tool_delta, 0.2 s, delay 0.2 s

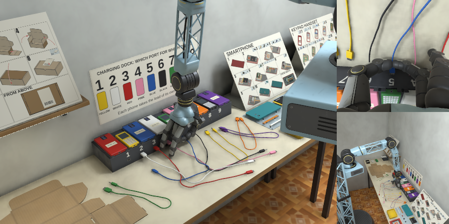R 8 795 1195, -5 100 6, -78 0 -63, 0, tips 0 -12 158, 30 98 175, 0 7 161, -30 98 175. Base. Camera 822, -4 48 88, 100 8 0

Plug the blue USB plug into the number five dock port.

R488500503500500500500t500508496i500497501m500487492r500497502 B500500500
